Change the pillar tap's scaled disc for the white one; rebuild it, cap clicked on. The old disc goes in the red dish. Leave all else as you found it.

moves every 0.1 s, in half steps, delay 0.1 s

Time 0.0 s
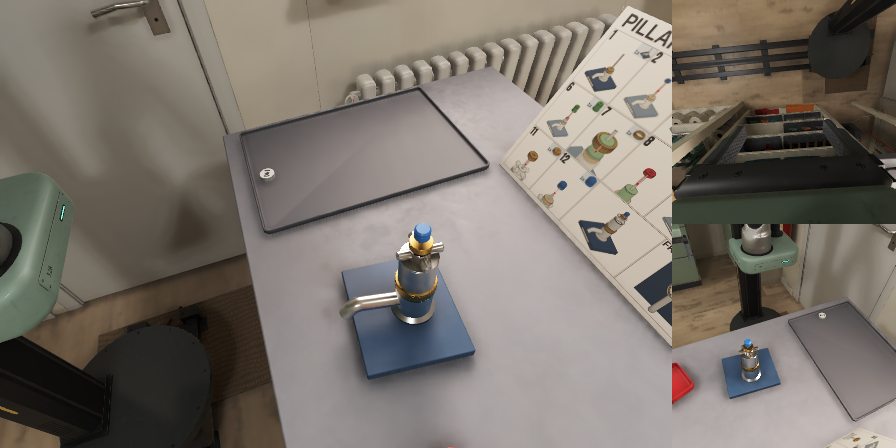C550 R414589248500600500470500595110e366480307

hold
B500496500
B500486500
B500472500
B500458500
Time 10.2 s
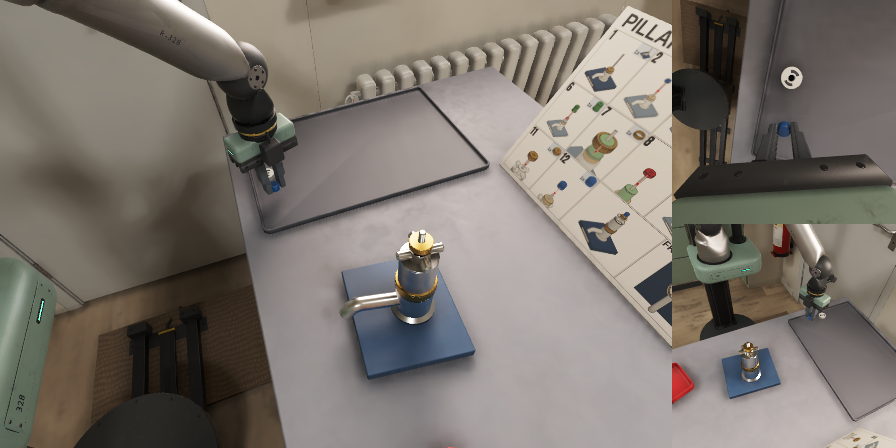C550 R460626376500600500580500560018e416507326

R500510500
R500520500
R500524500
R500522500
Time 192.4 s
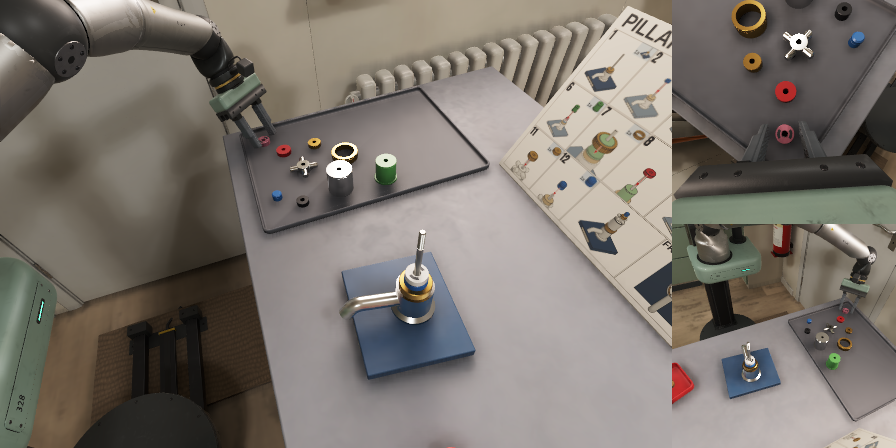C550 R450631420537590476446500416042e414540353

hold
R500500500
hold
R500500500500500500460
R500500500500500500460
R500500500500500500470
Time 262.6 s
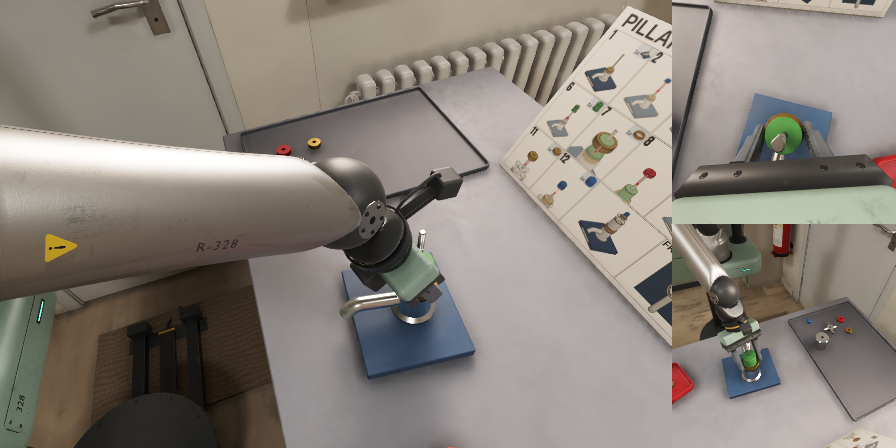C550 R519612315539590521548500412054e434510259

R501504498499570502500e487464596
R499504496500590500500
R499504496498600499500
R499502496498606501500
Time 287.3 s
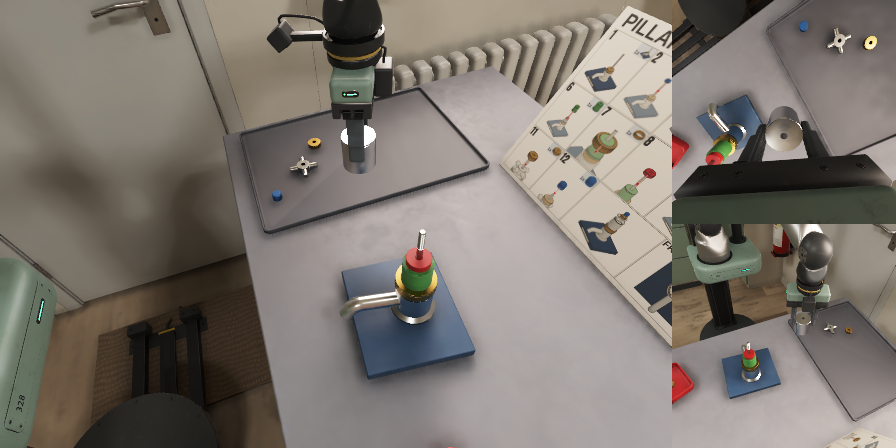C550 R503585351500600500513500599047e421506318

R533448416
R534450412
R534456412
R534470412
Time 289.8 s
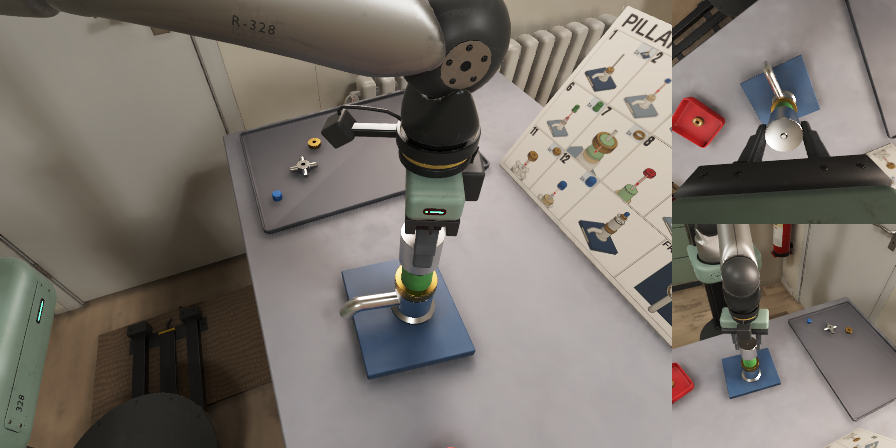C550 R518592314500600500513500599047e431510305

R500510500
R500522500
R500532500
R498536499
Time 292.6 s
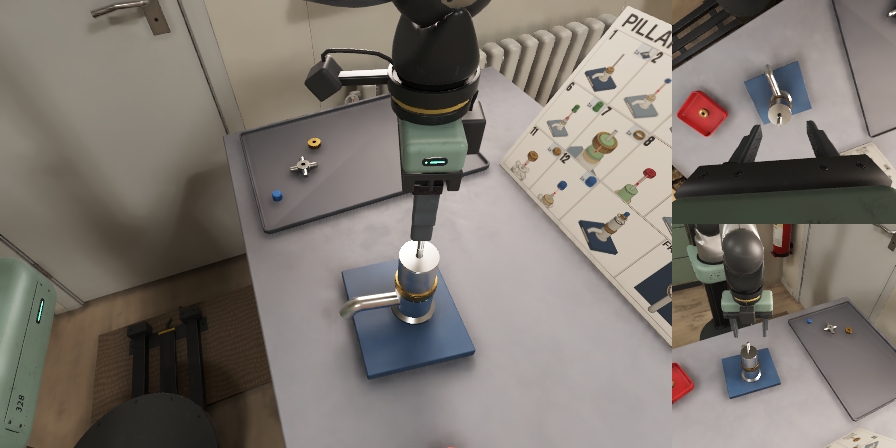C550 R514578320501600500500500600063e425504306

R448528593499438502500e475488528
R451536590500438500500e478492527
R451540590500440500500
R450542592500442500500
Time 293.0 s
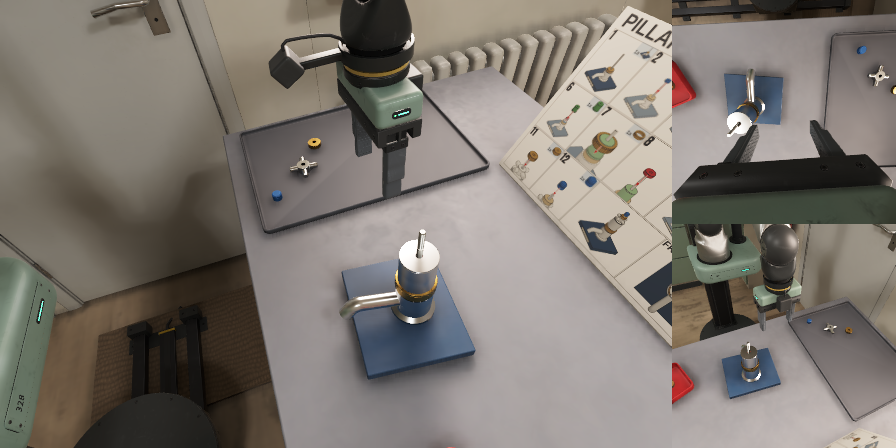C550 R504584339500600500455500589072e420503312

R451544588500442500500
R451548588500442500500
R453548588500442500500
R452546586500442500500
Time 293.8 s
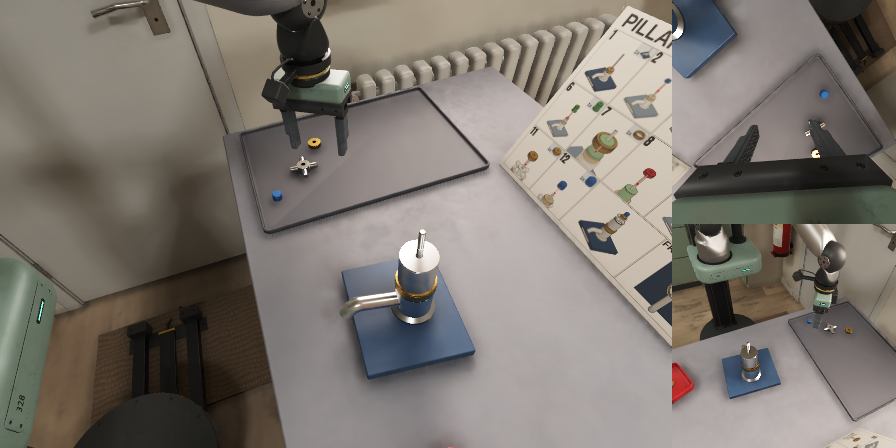C550 R482605378500600500402500521072e419510326

R456554581500448500500
R461558568500454500500
R477560543502472501500
R491558518502488501500
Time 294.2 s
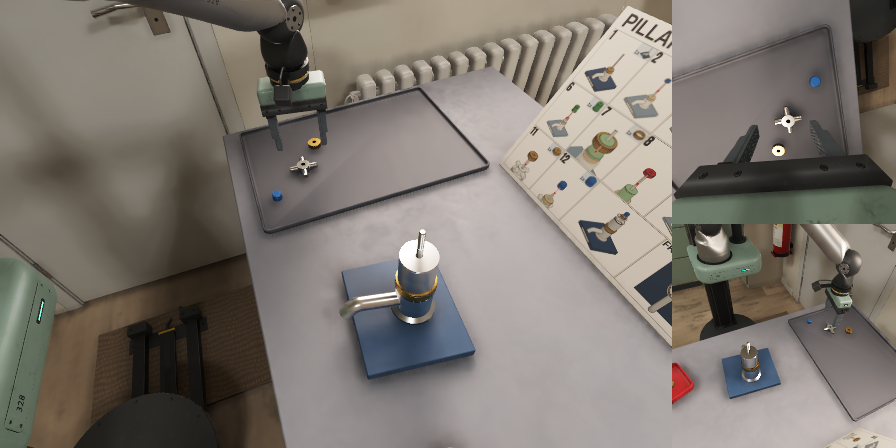C550 R473617395500600499401500484072e420519334

R496544505
R498528501
R501512498
hold
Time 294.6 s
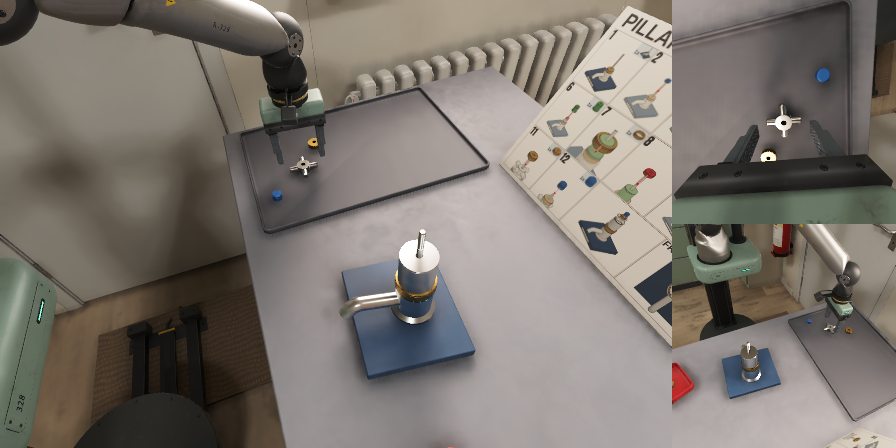C550 R472625396499600500402499481072e422522336

hold
hold
hold
R500510500
R500520500
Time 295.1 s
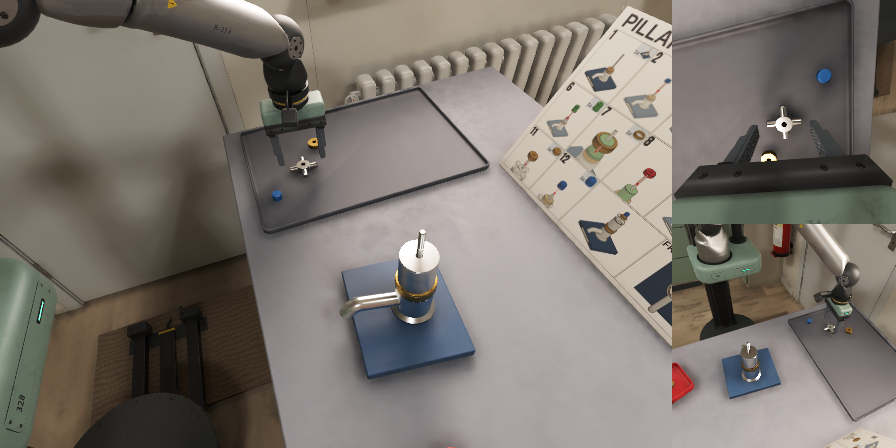C550 R472625396500600500402500481072e422523336

R500524500
R500522500
R500520500
R500514500
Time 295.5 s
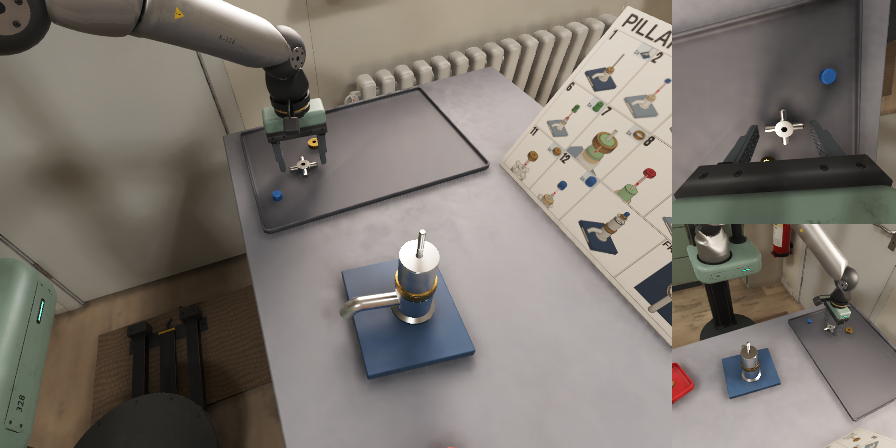C550 R472631396499600500402499481072e423525337

hold
hold
hold
R500500500500500500460
R500500500500500500460
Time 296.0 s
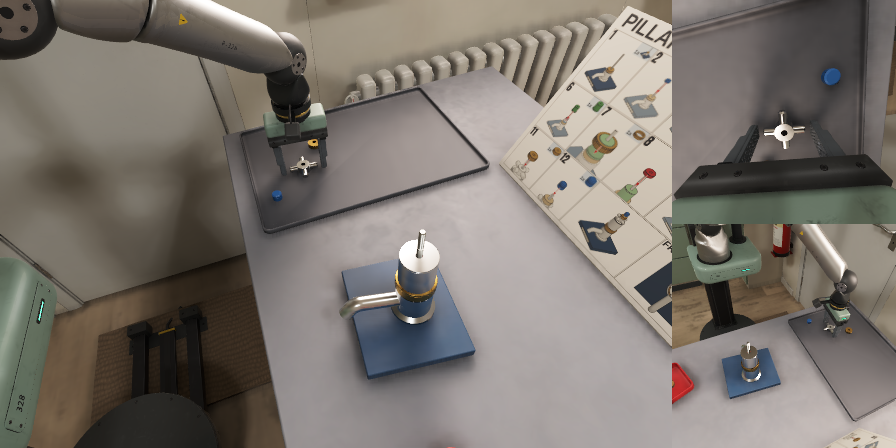C550 R472632396500600500402500481072e423525337

R500500500500500500460
R502500501501500498490
R502500501501500498490
R500500500500500500490
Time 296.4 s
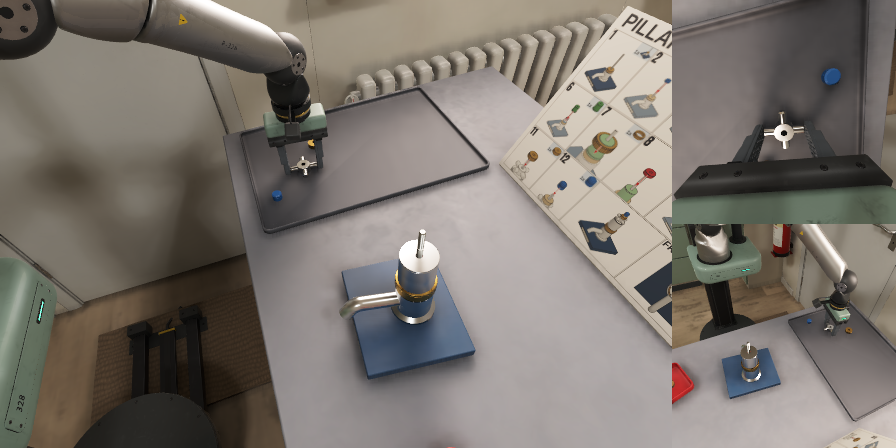C550 R473632396500600500402500481057e423525337

hold
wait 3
R500486500
R500468500
R500438500
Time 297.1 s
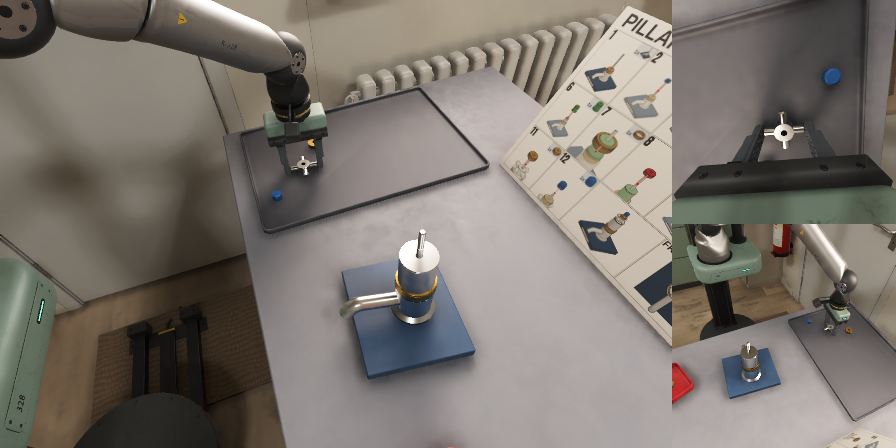C550 R473630396500600500402500481057e422524336

R502418494
R514414473
R527424450
R539438430
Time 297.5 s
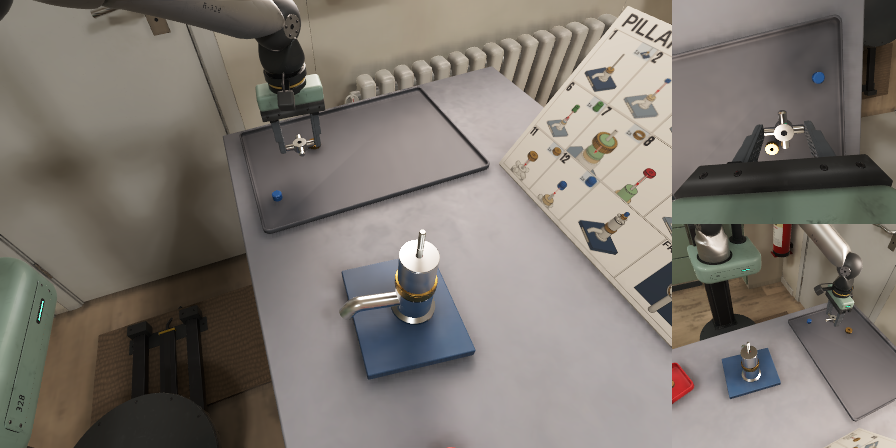C550 R475613392500600500402500481057e420514329

R544448421
R546454415
R547454416e502472457
R546454415
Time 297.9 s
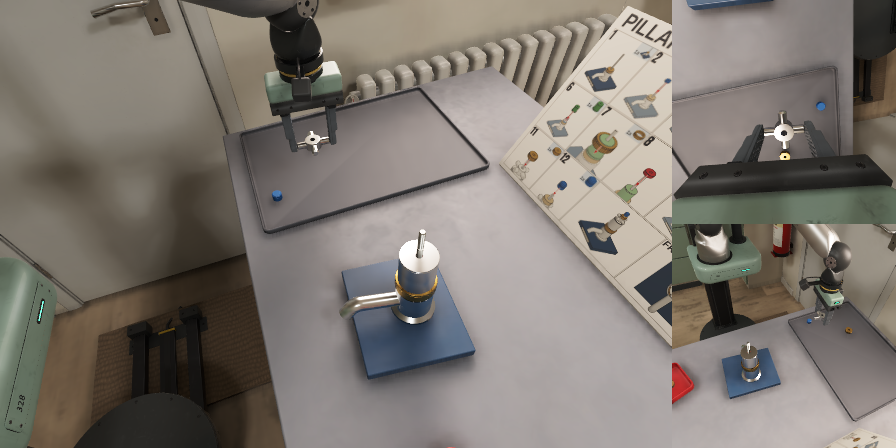C550 R484601374500600501402500481057e421507319

R546454415
R547454416
R547454416
R546454415
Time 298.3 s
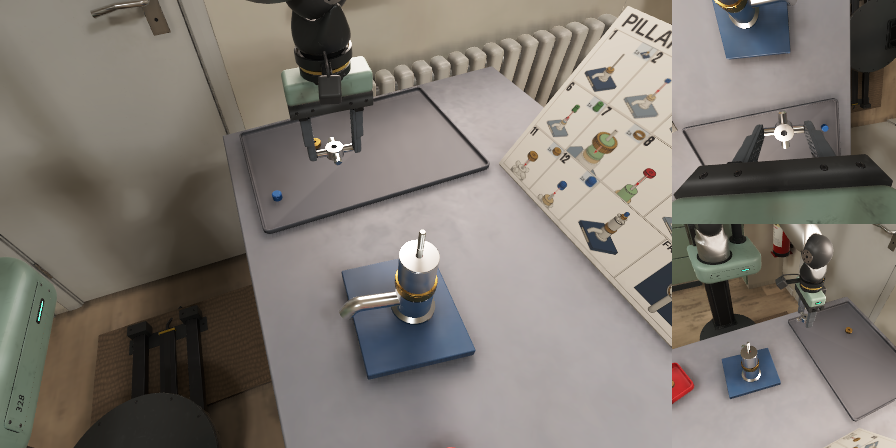C550 R495591356500600501402500481057e422503309

R546456413
R548458414
R548460414
R549464412
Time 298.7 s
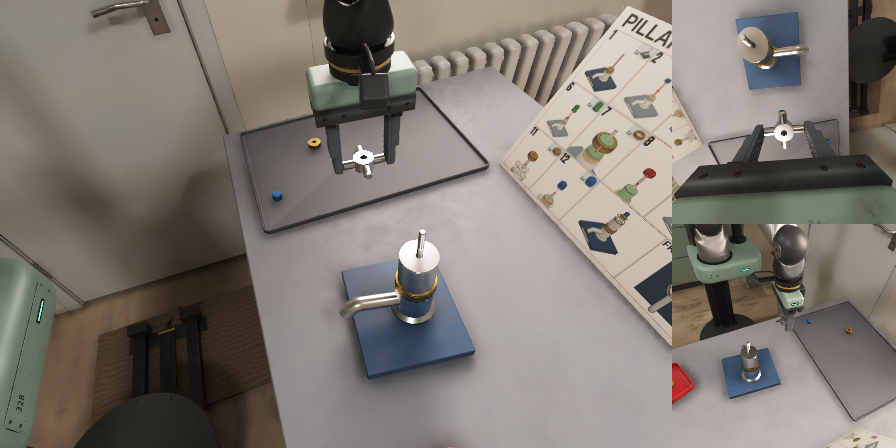C550 R505582337500600501402500481057e425502300

R549474412
R545490417
R537506430
R526524455
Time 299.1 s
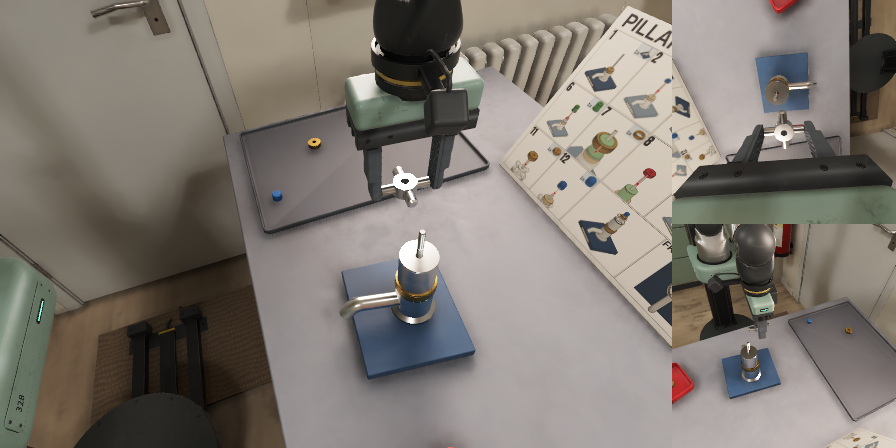C550 R515577318500600501402500481057e430505293

R512536479
R504526495
R499512498
R500504500
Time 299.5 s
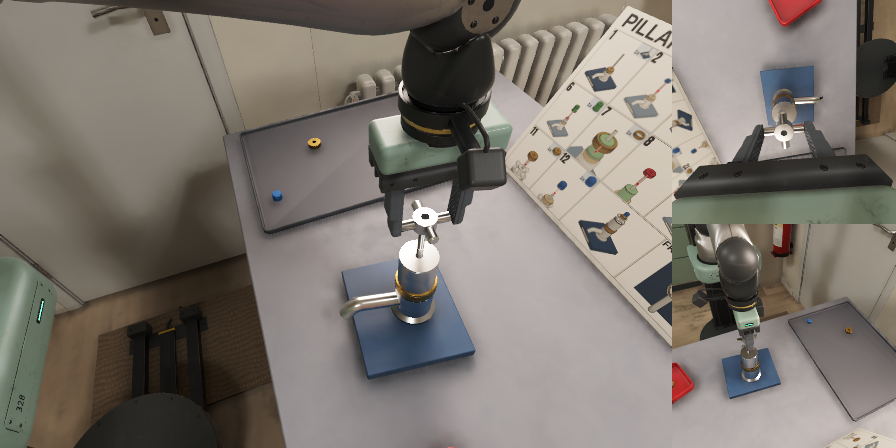C550 R518583314500600500402500481057e432506292

hold
hold
hold
R500506500
R500514500
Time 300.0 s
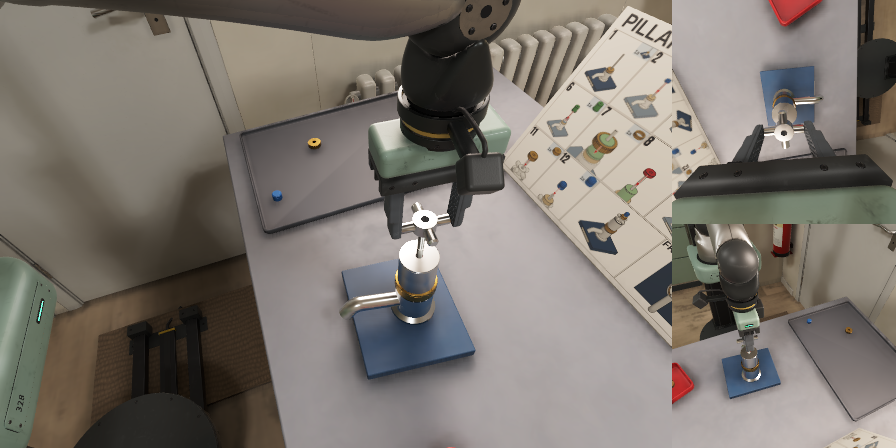C550 R518584314500600500402500481057e432507292

R500518500
R500520500
R498530499
R498540499
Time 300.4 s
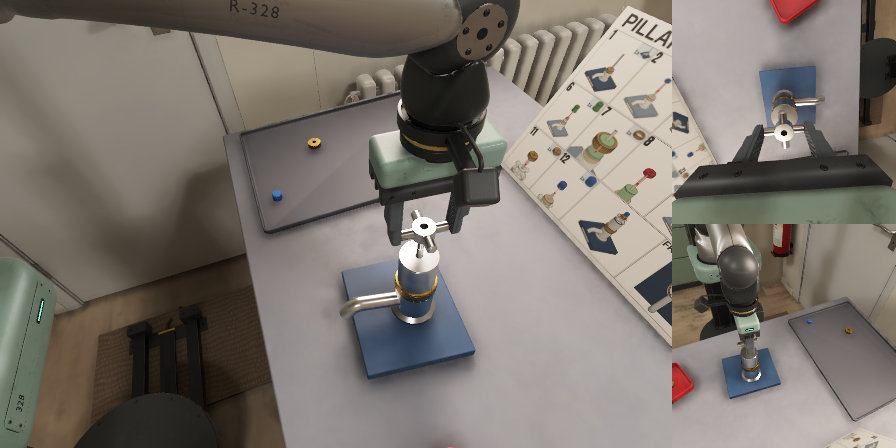C550 R518588314500600500402500481057e433508292

R500536500
R500528500
R500520500
R500514500
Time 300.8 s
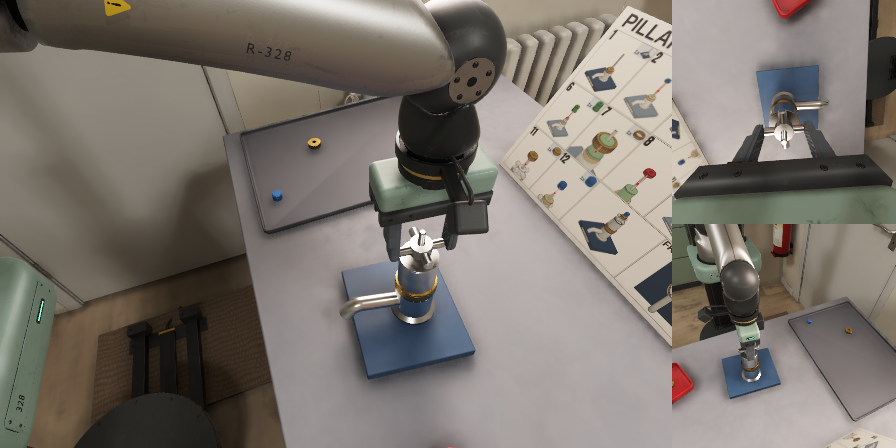C550 R518596314500600500402500481057e434509292

hold
hold
R500502500500500500516
hold
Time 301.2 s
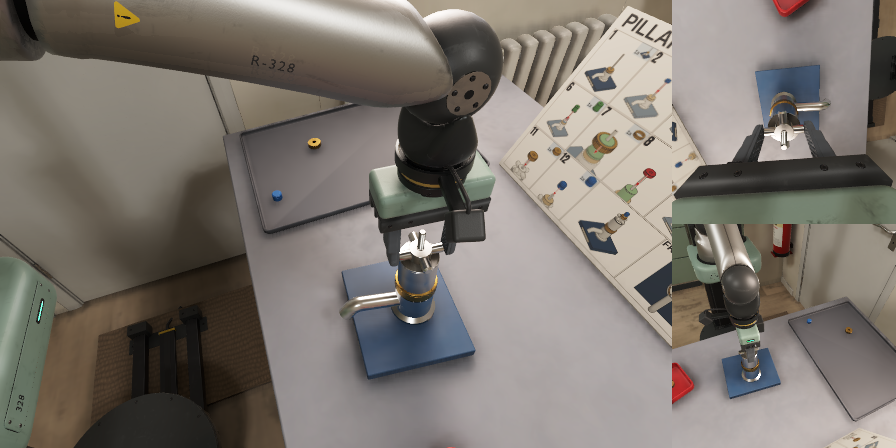C550 R518597314500600500402500481057e434510292

hold
hold
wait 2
R500486500
R500468500
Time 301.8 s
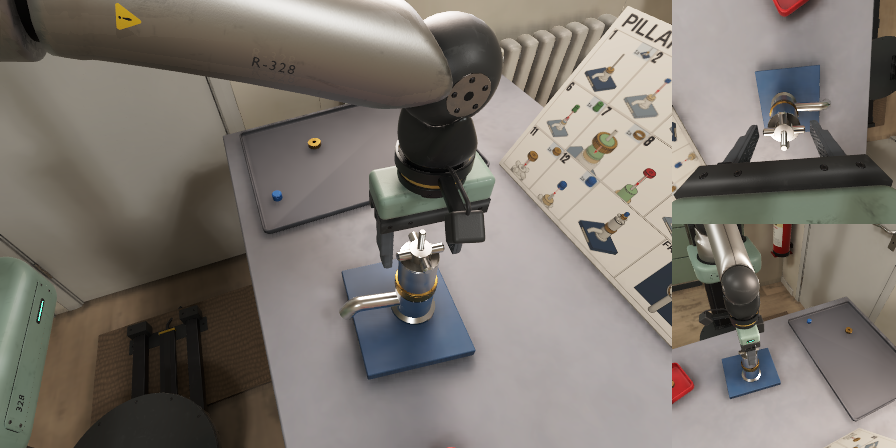C550 R518597314500600500402500481073e434509292

R500442500
R499424504
R493426517
R485444535500498500500
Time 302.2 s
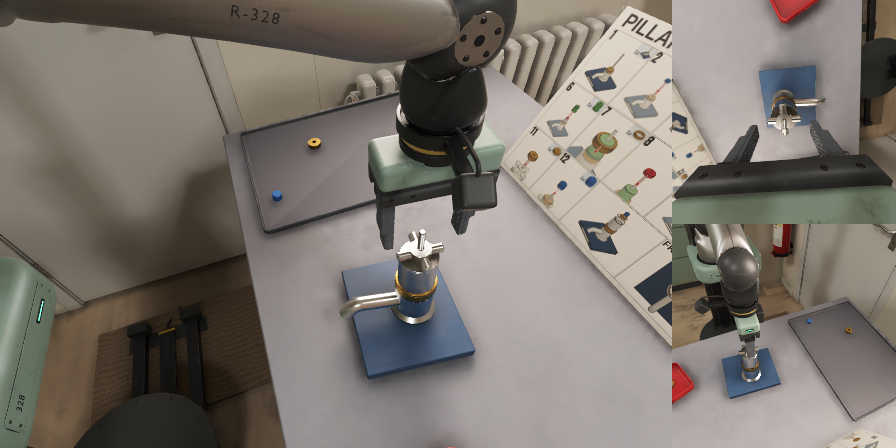C550 R517583314500600500402500481073e431506292

R476474562500496500500
R468500582500494500500
R465520592499494502500
R465528592499494502470
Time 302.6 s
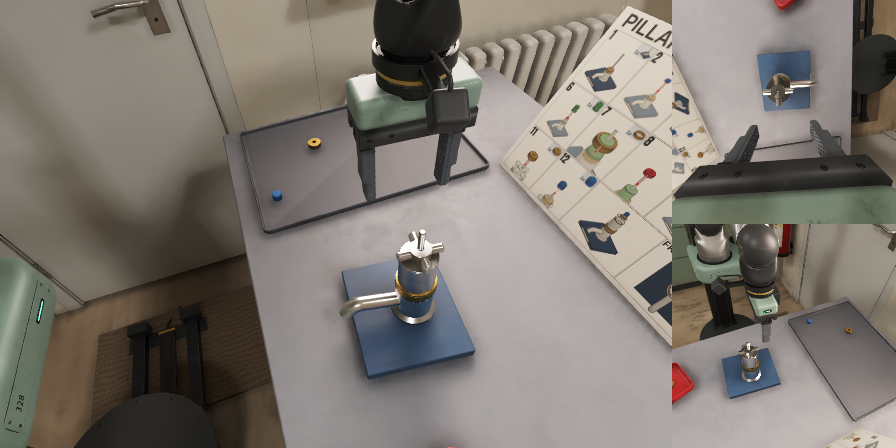C550 R512579329500600500402500478073e428504299

R463532589500494500500
R463534589
R463536589500496500500
R465536590500494500500e494518550
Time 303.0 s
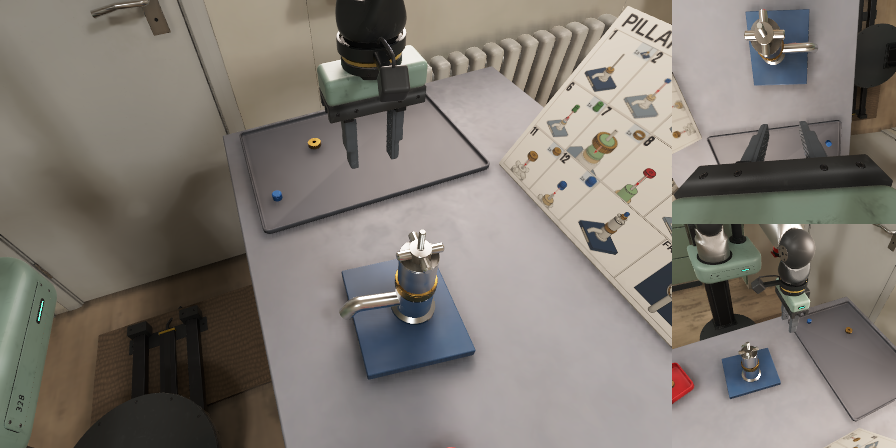C550 R503586349500600500403500474043e427506308

R465536590500494500500
R465538592500494500500
R465538590
R464538587500496500500
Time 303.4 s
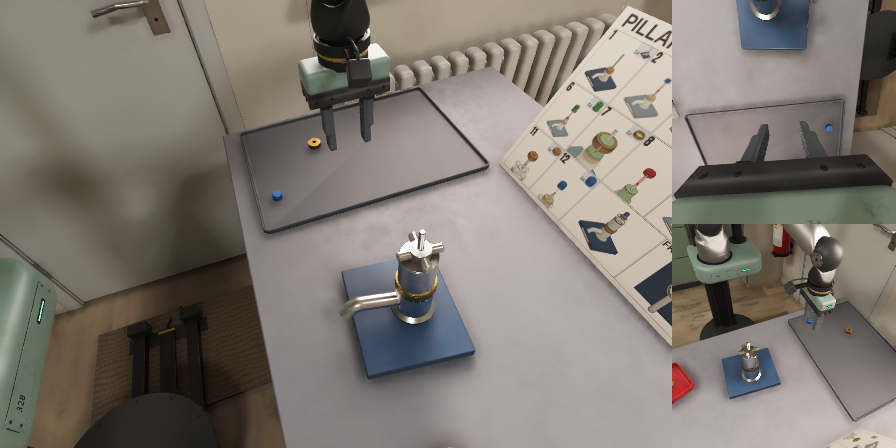C550 R496595369500600500405500470043e426512319

R464538587500494500500
R466538588501494498500
R465538590501494498500
R463538589500494500500
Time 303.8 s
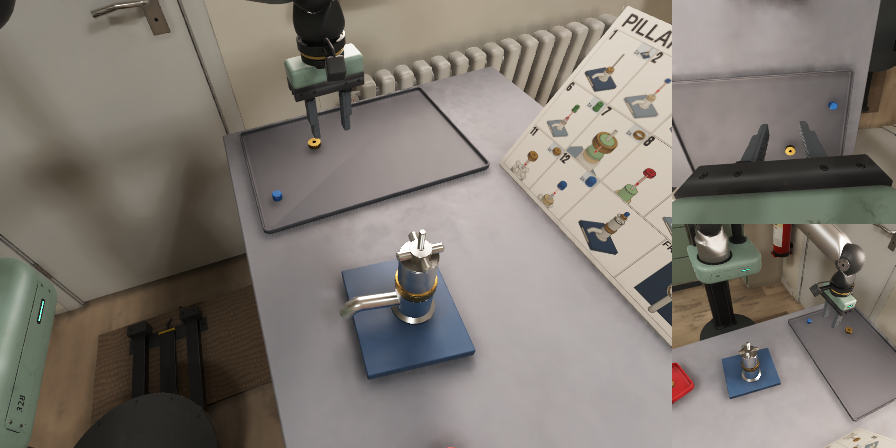C550 R488603389500600500406500466043e425520330

R463538589502496501500
R466540588502496501500
R469548576500496500500
R476556562500496500500
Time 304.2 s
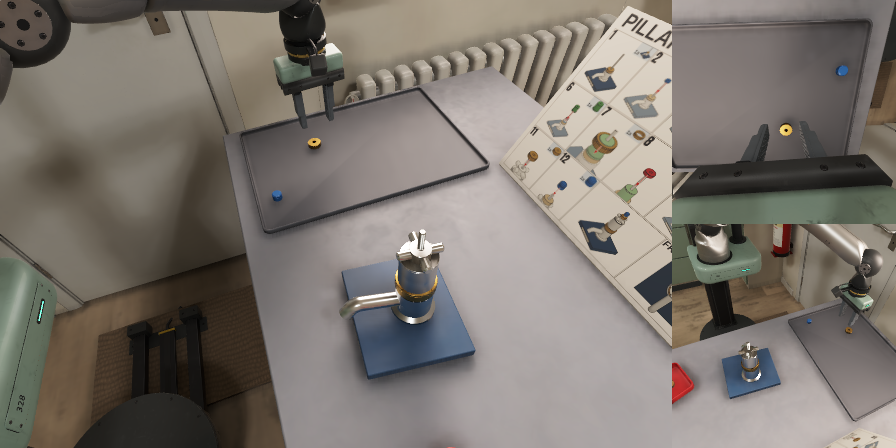C550 R480612408500600500407500463043e424534342

R485556535
R496554513
R499538502
R500524500
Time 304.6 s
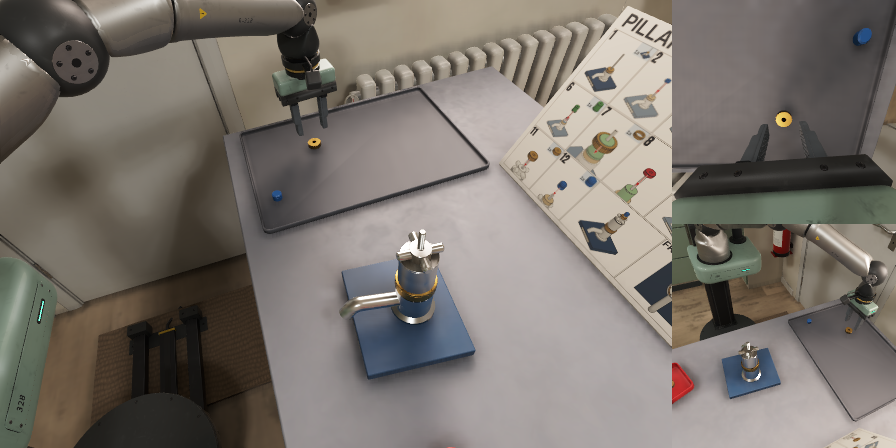C550 R477624414500600500408500462043e424542346

hold
R500504500
R500500500
hold
hold
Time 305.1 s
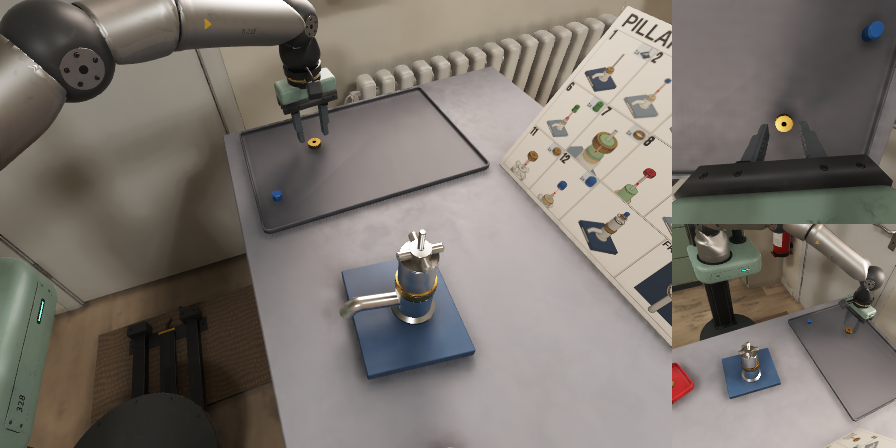C550 R478626415500600500408500462043e424542346

hold
R500510500
R500518500
R500522500
R500522500
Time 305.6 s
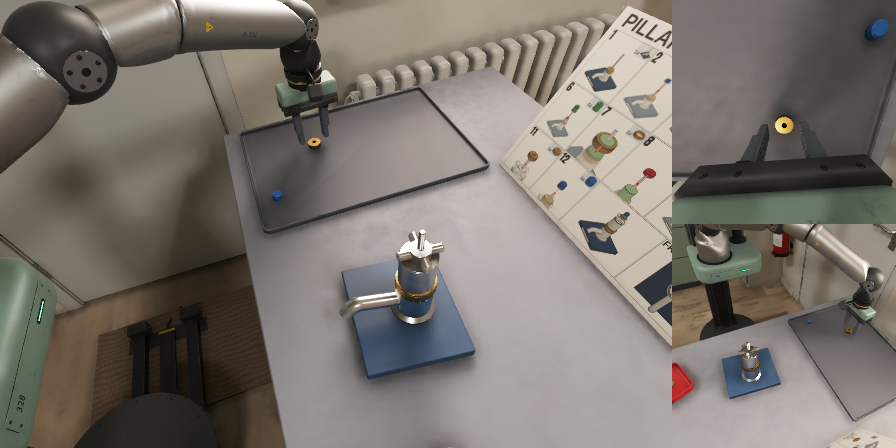C550 R478628415500600500408500462043e424544346

R500518500
R500512500
hold
hold
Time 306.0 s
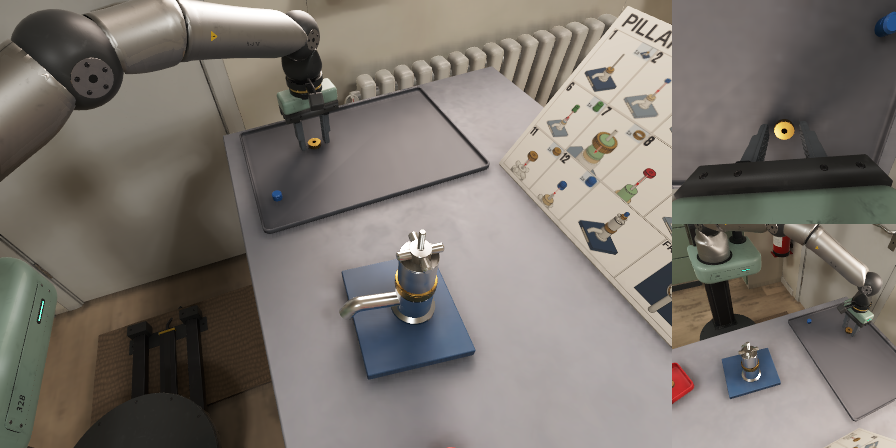C550 R477632414500600500408500462043e424545347

hold
R500500500500500500460
R500500500500500500460
R500500500500500500462
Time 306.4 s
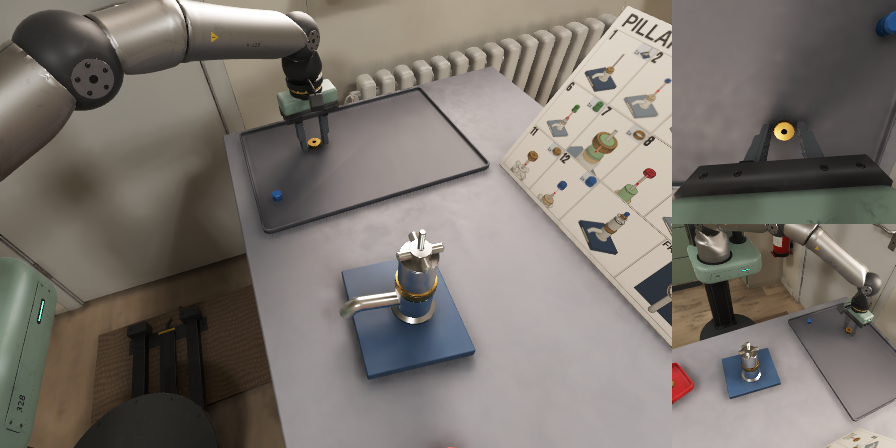C550 R477632414500600500408500462026e424545347

hold
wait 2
R500486500
R500466500
R501438498
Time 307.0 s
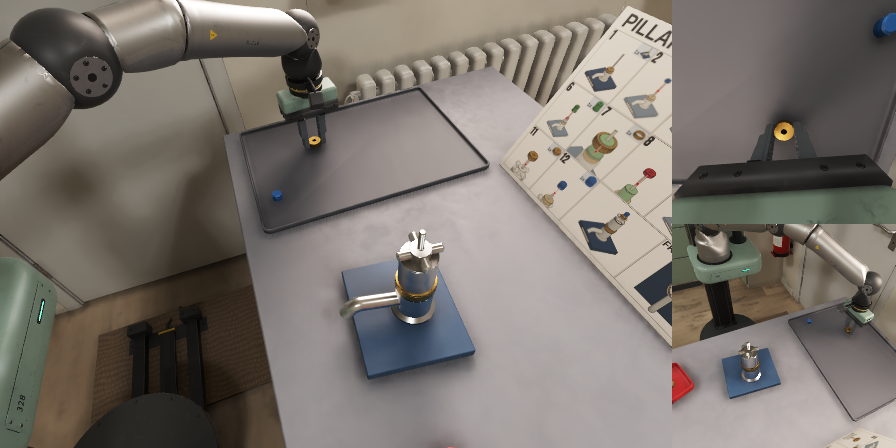C550 R477628414500600500408500462026e424543346

R504418495500498500500
R513416470500492500500
R523428444500486500500
R531442422500480500500
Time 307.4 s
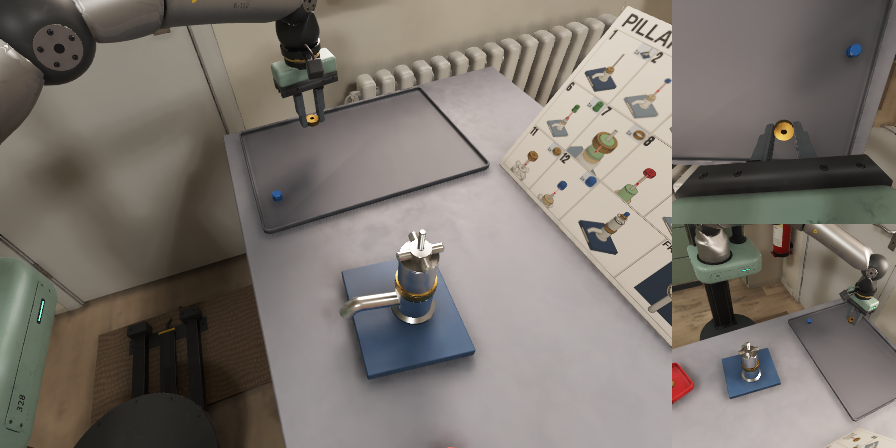C550 R480611408500600500410500457026e424531340

R534454412500476500500
R535460408499476502500
R536460406499476502500
R538460407500476500500
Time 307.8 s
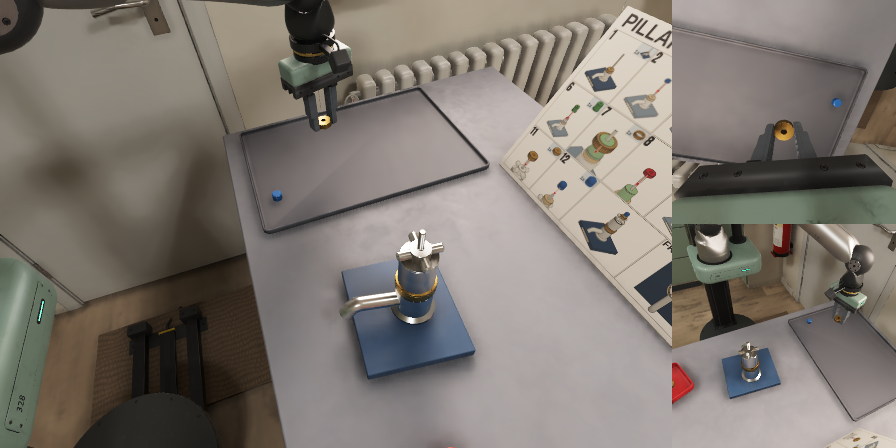C550 R488602388500600500420500441026e427518326

R538458407498476499500
R538460407498474499500
R535460408500474500500
R536460406500476500500
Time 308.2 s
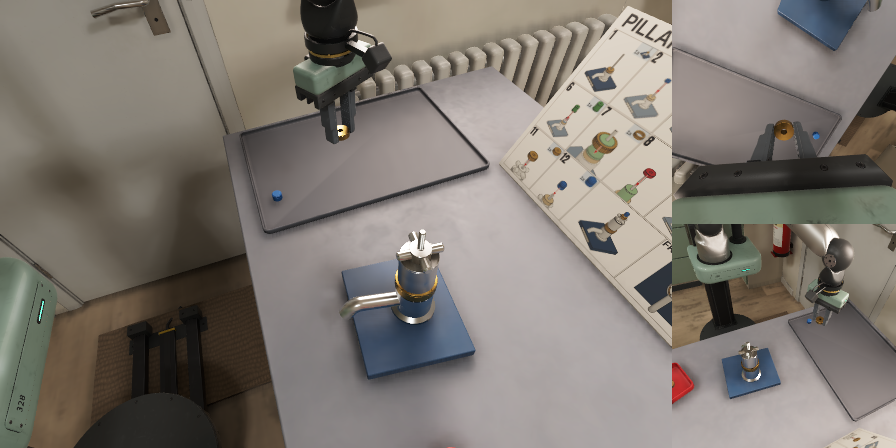C550 R496593368500600500433500426026e428510313

R538460407500476500500
R538462407500476500500e501480452
R538462405499476502500
R538464407499476502500
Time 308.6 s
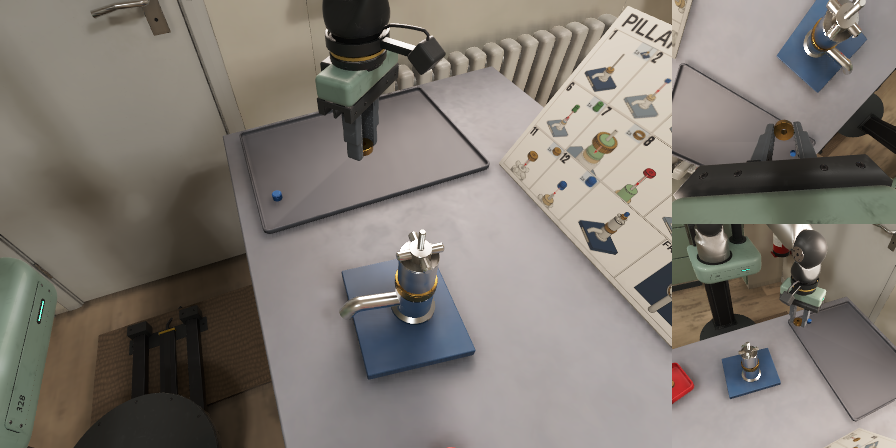C550 R504584347500600500447500415026e429506302

R538466405500476500500
R536468404500474500500
R536474404498474499500
R536490413498478499500
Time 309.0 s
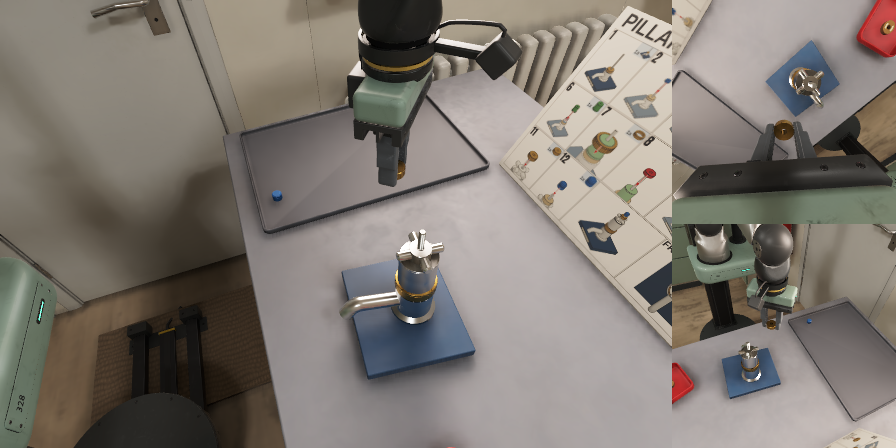C550 R513578326500600500465500406026e430505291

R531506424500480500500
R521524450500486500500
R509534478
R502528494
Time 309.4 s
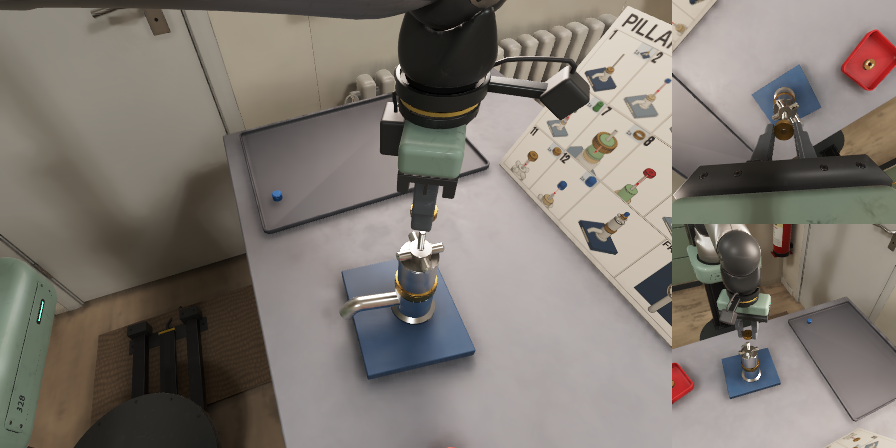C550 R517582314500600500475500403026e433507286

R501514498
R500504500
hold
R500500500
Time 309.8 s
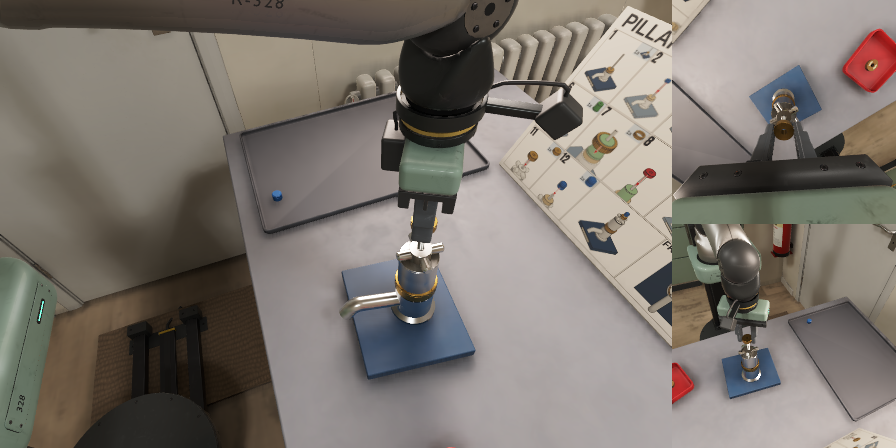C550 R517584314500600500475500403026e433508285

R500500500
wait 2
R500506500
R500512500
R500518500
R500518500
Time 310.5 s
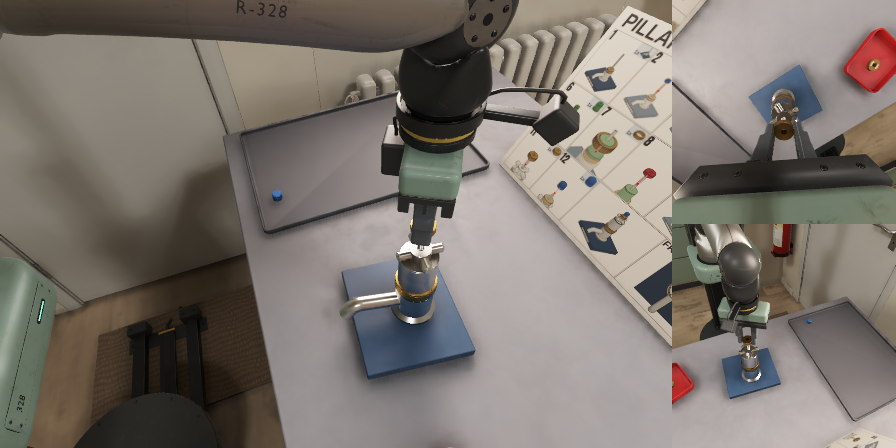C550 R517586314500600500475500403026e434508285

R500522500
R500524500
R500520500
R500514500
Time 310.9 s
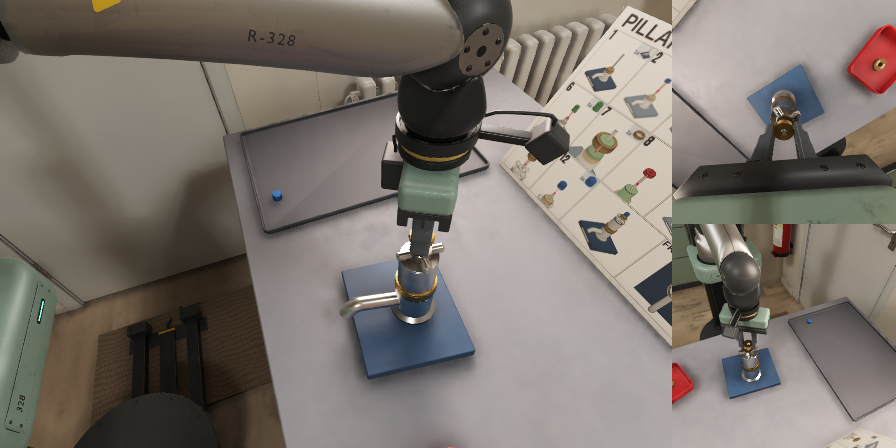C550 R517591314500600500475500403026e435509285

hold
R500502500
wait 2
R500502500500522500500
R500502500500548500500
